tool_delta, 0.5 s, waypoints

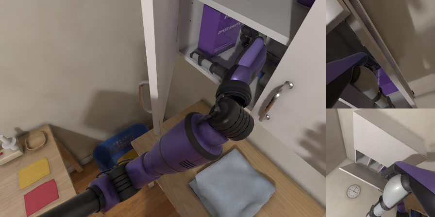R 146 196 -137, -77 -11 63, 62 6 78, 168, tips 26 -18 216, 37 182 218, 7 183 219, -22 184 213, -49 181 180. L 203 409 605, -34 4 94, -92 17 -35, 168, tips 26 19 216, 37 -182 218, 7 -183 219, -22 -184 213, -49 -181 180. Camera 1919, -1 79 62, 100 1 0

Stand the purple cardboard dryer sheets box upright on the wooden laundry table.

R500500501500500500500 L498454551496494520500t500500500i500500500m500500500r500500500l500500500
